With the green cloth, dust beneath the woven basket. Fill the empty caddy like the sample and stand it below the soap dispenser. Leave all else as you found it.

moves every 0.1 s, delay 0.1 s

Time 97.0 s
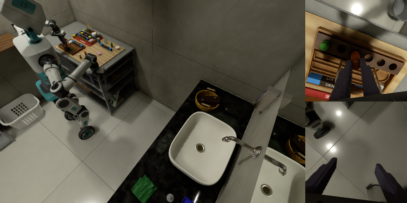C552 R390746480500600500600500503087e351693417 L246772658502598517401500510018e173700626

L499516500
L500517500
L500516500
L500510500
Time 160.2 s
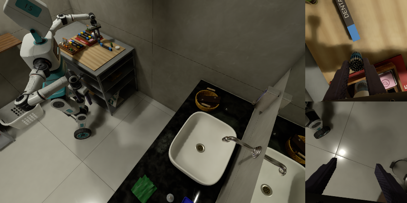C552 R371746434500600500592500462087e310693392 L330778698500600500423500436032e267702659

hold
hold
L500496500
L500488500
L500483500e499492501
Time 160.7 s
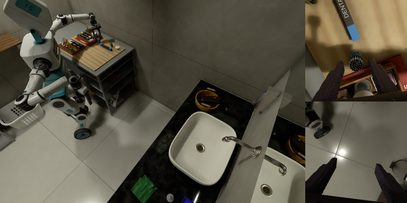C552 R371746434500600500592500462087e310693392 L330777698500600500423500436055e267701659

L500482500e499492500
L500486500e500495499
Le501498500
hold
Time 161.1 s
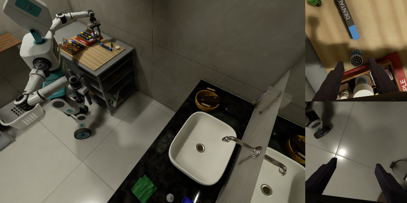C552 R370746434500600500592500462087e310693392 L330770698500600500423500436055e266699659

L500500500
hold
L500504500501500500497
L500511500
L500517500
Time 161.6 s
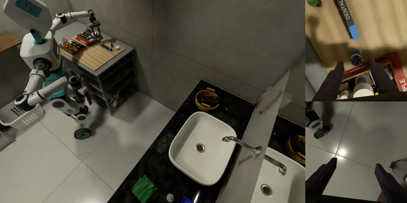C552 R371746434500600500592500461087e310693392 L331770698500600500423500436055e266699659

L500518500
L500514500500501500497
hold
L500501500500500500497
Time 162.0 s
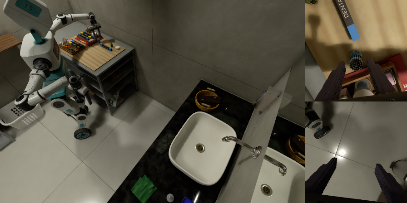C552 R371746434500600500592500462087e310693392 L330777698500600501423500437049e267701659

L500500500
L500500500500500500497
hold
L500500500500500500497
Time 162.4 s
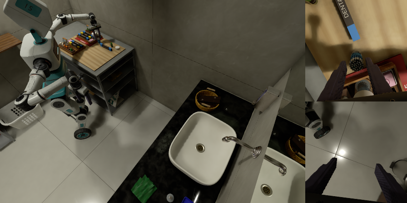C552 R371746434500600500592500462087e310693392 L330777698500600501423500437043e267701659

hold
L500500500500500500497
hold
L500500500500500500497
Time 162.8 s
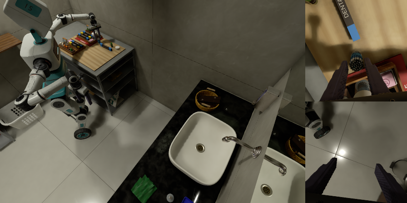C552 R371746434500600500592500462087e310693392 L331777698500600501423500437037e267701659

hold
L500500500500500500497
hold
L500500500500500500497
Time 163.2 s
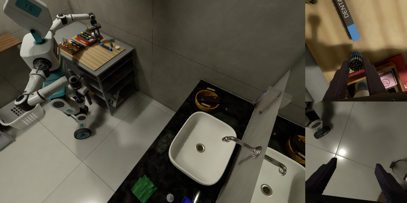C552 R371746434500600500592500462087e310693392 L331777698500600501423500437032e267701659

hold
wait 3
L500491500
L500480500
L499464500
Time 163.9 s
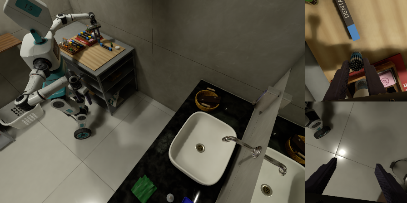C552 R371746434500600500592500462087e310693392 L330775698500600501423500437031e267700659

L496451499
L484448497
L470454496
L454470495
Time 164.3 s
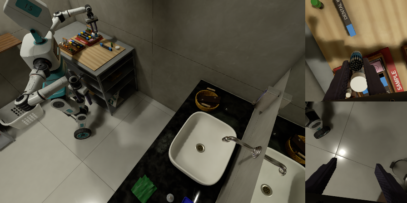C552 R371746434500600500592500461087e310693392 L326754697500600501423501437031e262695660

L444486494
L440496494
L440499493
L439500493499500501500
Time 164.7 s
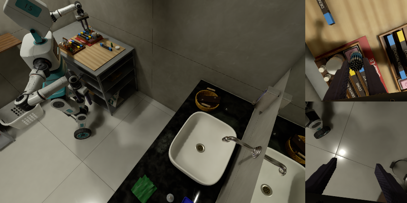C552 R371746434500600500592500462087e310693392 L302748695501600501423501437031e241697658

L439501493e454514481
L439501493e458518479
L439501492e457510475
L439501492e456495471
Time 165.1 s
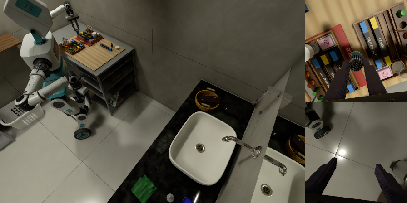C552 R371746434500600500592500461087e310694392 L275748692501600501423501437031e220704650

L439500493e458484468
Re499498500 L440500494e462476465
L441501494e466470462
L443505494
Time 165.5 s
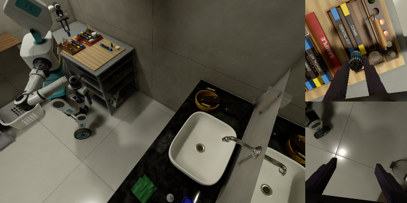C552 R371746434500600500592500462087e310693392 L248749689500600501423500437031e201698636

L450510494
L469516497
L488518499
L498512500
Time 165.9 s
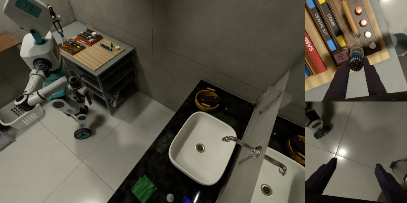C552 R370746434500600500592500461087e310693392 L230754687500600501423501437031e191694623

L500504500
hold
hold
L500504500
L500507500
